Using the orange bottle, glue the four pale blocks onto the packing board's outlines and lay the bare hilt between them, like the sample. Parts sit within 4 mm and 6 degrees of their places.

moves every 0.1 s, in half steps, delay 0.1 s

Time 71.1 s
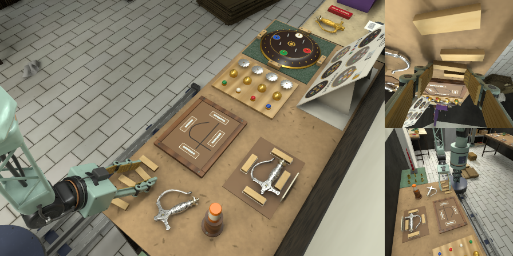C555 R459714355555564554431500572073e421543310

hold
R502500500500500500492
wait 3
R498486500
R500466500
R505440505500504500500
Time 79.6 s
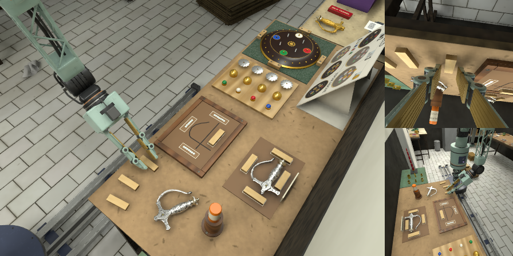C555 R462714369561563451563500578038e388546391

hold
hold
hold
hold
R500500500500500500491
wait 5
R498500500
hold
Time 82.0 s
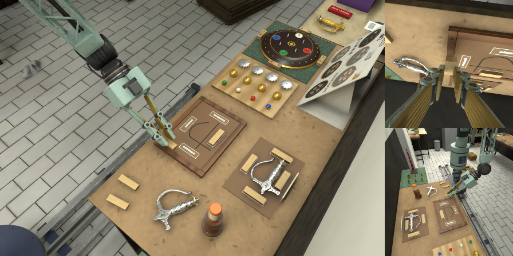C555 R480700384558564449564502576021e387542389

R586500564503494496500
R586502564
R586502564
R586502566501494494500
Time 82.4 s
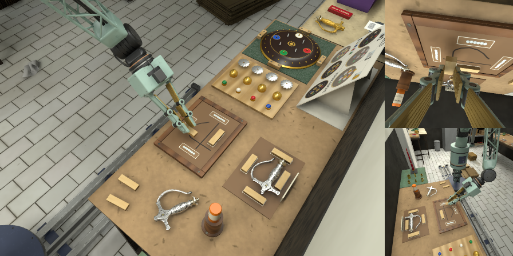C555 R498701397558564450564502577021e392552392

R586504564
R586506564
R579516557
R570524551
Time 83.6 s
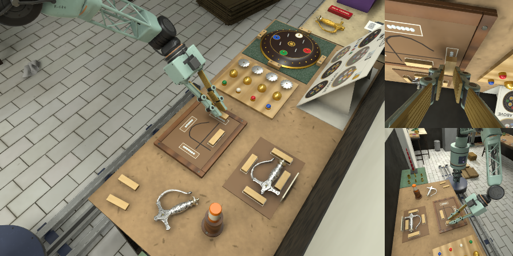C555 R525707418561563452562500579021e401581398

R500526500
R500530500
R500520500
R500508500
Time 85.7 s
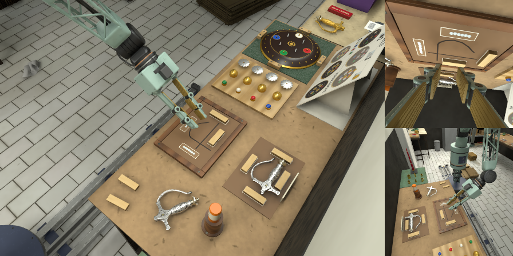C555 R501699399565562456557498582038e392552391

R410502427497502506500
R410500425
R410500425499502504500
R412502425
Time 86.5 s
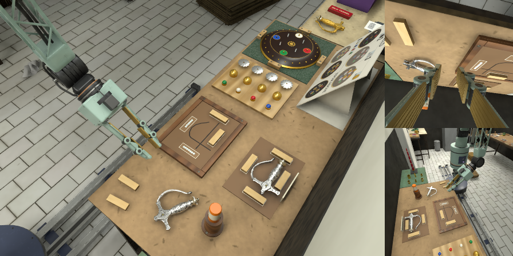C555 R463699369566563460553498584038e383532383

R419522430497500504500
R433526443
R451522459
R472516477
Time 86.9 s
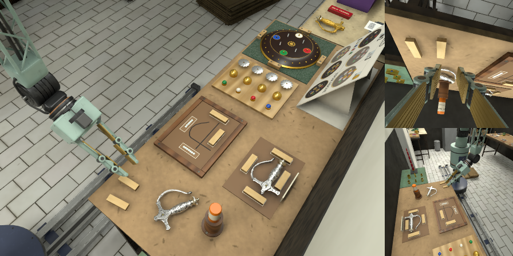C555 R447702355566564461552498586038e383531382

R490510490
hold
hold
hold
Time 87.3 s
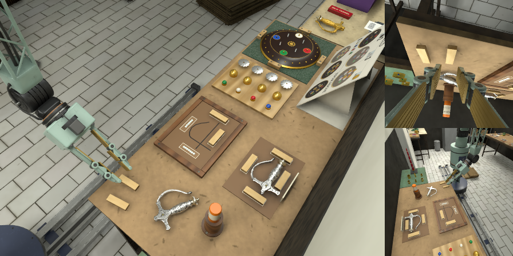C555 R443705352566564460553499585038e384532383

R507510497
R514520492
R518532491
R514536492
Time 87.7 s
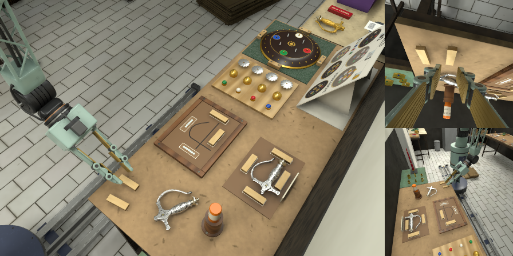C555 R444707352565564459553500585038e385534383

R507536493
R503528496500500500477
R500516500
R500508500
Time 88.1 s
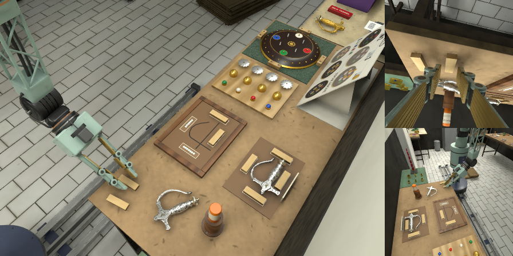C555 R446714350565564459554500584038e390541384

hold
hold
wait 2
R502500500502500500492
hold
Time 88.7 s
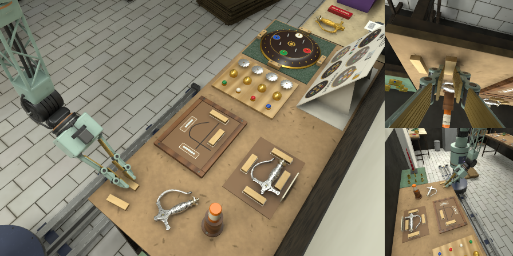C555 R446714350565564459553500585021e391542385

hold
hold
R500486500
R500468502
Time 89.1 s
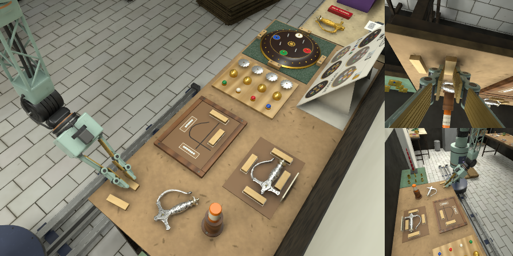C555 R446714350565564459553499585021e391542384

R507442505
R520432512500502502500
R548446527498504502500
R573470546498506500500
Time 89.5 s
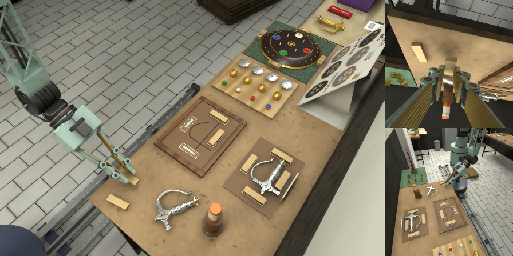C555 R448704352565565460553500585021e386532380

R590492555498506498500
R591496557501504496500
R591500557503502496500
R594502556503502496500
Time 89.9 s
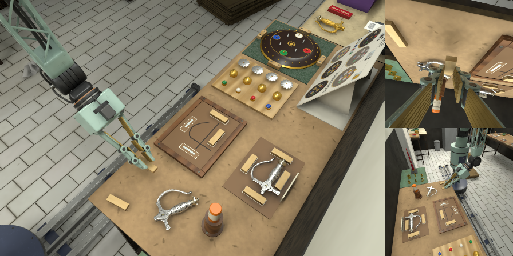C555 R467700363561565455559501581021e388534380

R593502558501502496500
R592504555
R584514552501500496500
R573524544503500496500
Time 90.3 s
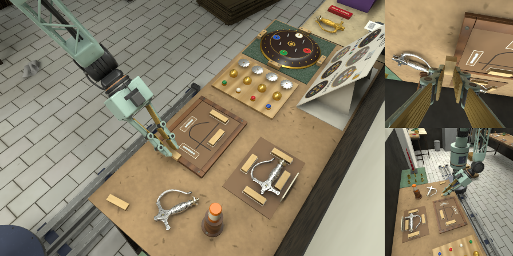C555 R484701374559565452561502579021e391540382

R555528530
R533522518501498496500
R517514507
hold
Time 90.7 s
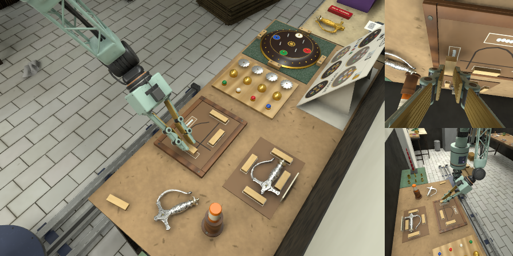C555 R496705381559565452563501578021e396550384

hold
hold
R500514500
R500526500
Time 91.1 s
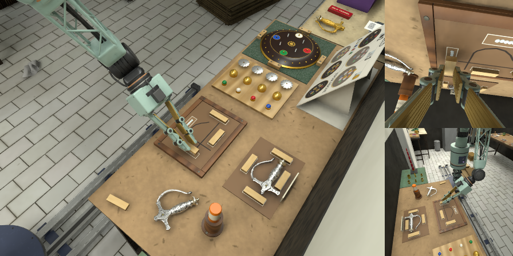C555 R496706381560564453562500579021e397551384

R500528500
R500520500
R500512500
hold
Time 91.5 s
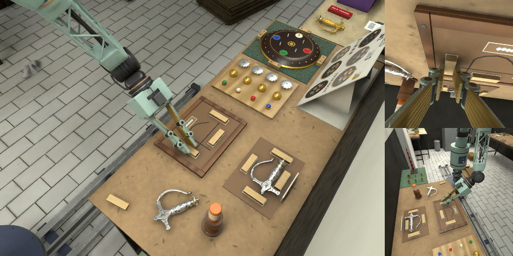C555 R496711381560564452562500578021e398555386

hold
R500500500500500500500
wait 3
R500500500500500500511
hold
hold
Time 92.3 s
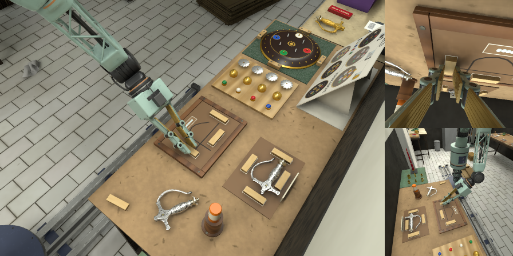C555 R497711381560564452562500578021e398555386

hold
hold
hold
R500494500
R500480500
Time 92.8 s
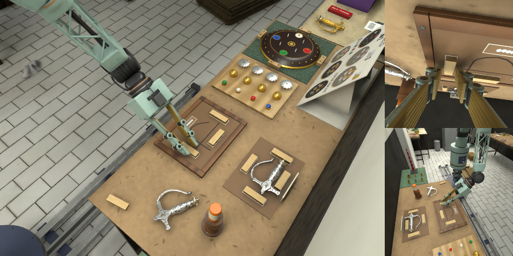C555 R497711381560564452562500578032e398555386

R493462495502500500506
R480442484502498500500
R461440471500496500500
R438460452500494500500
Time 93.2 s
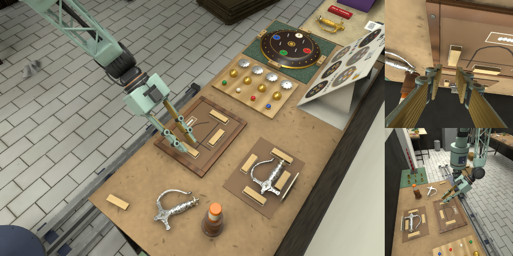C555 R494702379561564454561499579038e395548383

R422488439500494502500
R413500431498494502500
R411502431498494502500
R411502431498494502500
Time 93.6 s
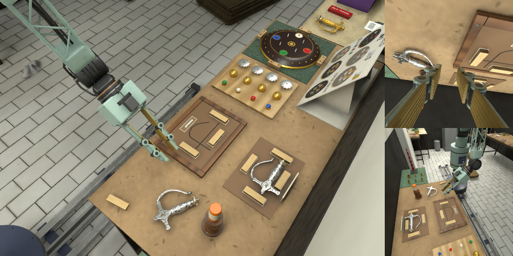C555 R477699367564564458556499583038e390535378

R413502429498496502500
R411502431497496504500
R413504431497496504500
R413504431498496502500
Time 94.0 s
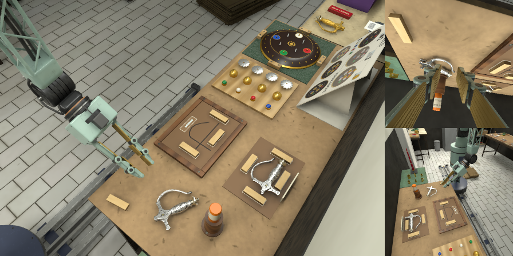C555 R459699353567564462550499586038e387528374

R415510432498496502500
R420520437498496502500
R433528445498496502500
R452526461
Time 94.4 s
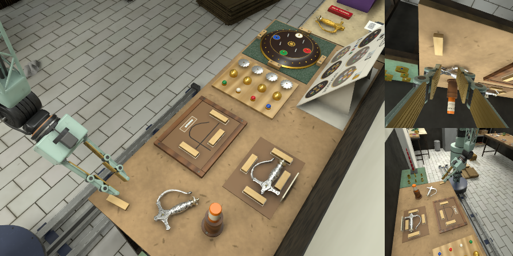C555 R442701339569564466546498589038e388528372

R472520475498500502500
R488510490
hold
R500500502
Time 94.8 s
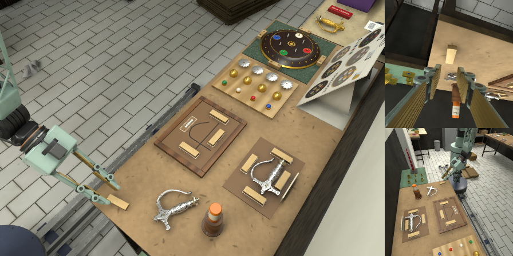C555 R436704335569564466545499589038e392533373

hold
R502504498
R509514496
R516526493
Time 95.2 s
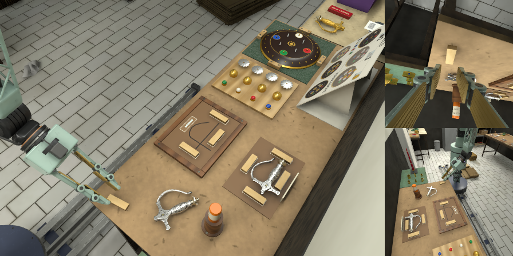C555 R437705335569564466545499589038e392533373

R516534491
R512536492
R507534497500500500500
R502526498500500500477
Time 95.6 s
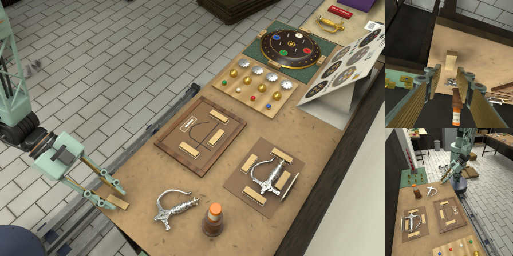C555 R440712333568564465545500589038e397540373

R500514500
hold
hold
hold
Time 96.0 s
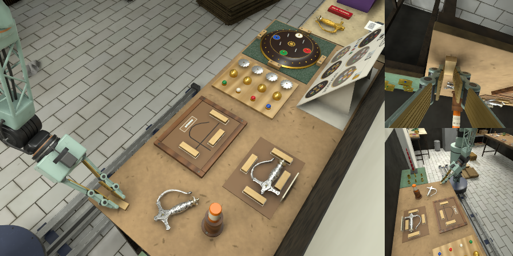C555 R440715333568564465545500589021e399544374

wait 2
R500484500500500500490
R502464502
R508438512500494502500
R520424524500488502500
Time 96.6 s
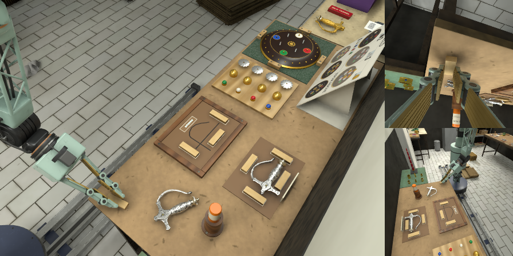C555 R440711333569564466545500589021e398540373

R535444543500476500500
R549474564500466498500
R558498573500460498500
R557500575502458498500
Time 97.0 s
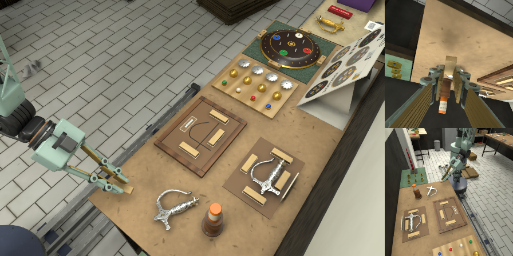C555 R448700344573564478528501596021e392527366

R556502575504458499500
R557504575504456501500
R556502575502456500500
R556502573504456501500
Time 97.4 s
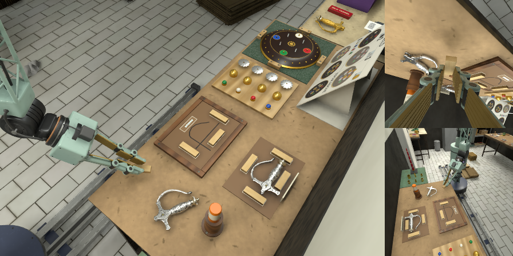C555 R458700357576564495505501600021e394527362

R556502573504456501500
R556502573504456501500
R556504573504456501500
R554504573504456501500
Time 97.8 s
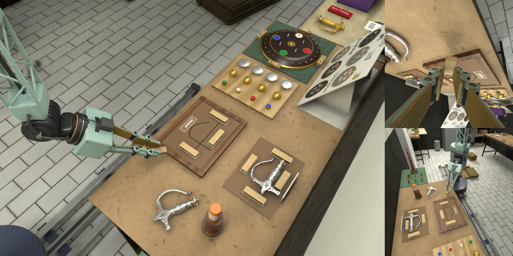C555 R470700373574565517476502597021e398528354

R556504573504456501500
R554502573504456501500
R554502573504456501500
R554504573504456501500
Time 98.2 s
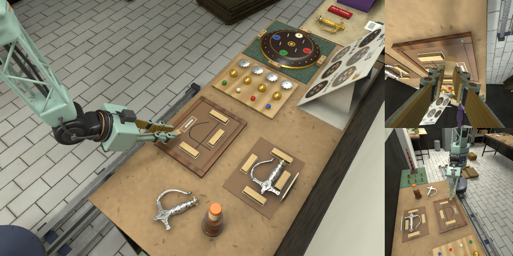C555 R482701388566565538450501586021e403530348

R552516570504458501500
R547528563504462501500
R536530547504472501500
R523524531502480500500
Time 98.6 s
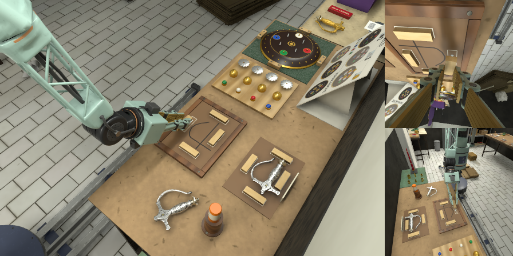C555 R492703403553565555428501569021e410537343

R510514514
hold
R500502500502500498500
hold
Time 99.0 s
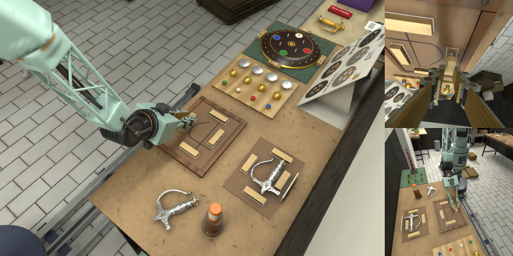C555 R496706407547565560422500562021e413542342

hold
R500514502
R502526502
R502528502
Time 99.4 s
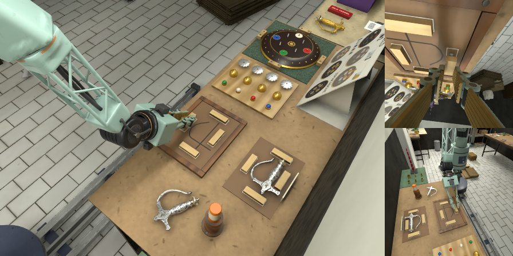C555 R496707407547564560422500562021e414543342

R500520500
R498510500
hold
hold
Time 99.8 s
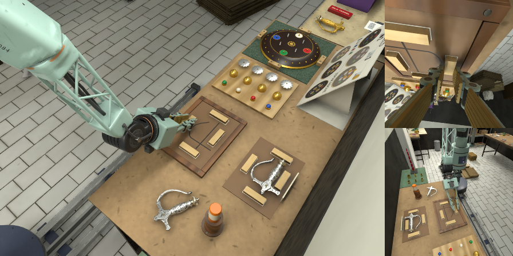C555 R496711407548564560422500562021e416547343

R500502500500500502511
hold
hold
R500502500
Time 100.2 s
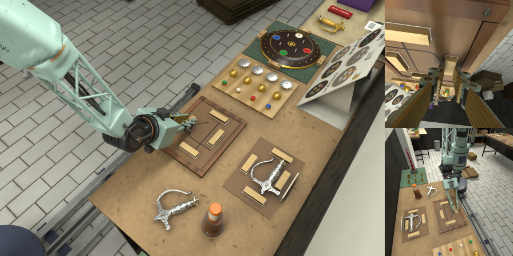C555 R496712407547564560422499562028e416547343

hold
hold
R500492500
R500478500
R499456496498500498510
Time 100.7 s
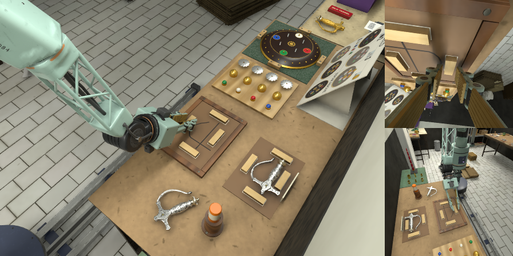C555 R496711407547564560422499562032e416546343

R497434485498502498500
R493436462498506498500
R487458428498512498500
R483484405497516495500
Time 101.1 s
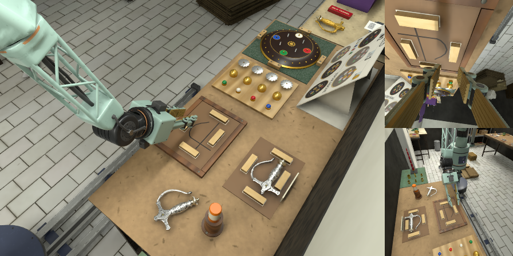C555 R495699402550564558424502565042e410536340

R480496395497518495500
R481500393495518495500
R481504393495518495500
R480504395493518495500
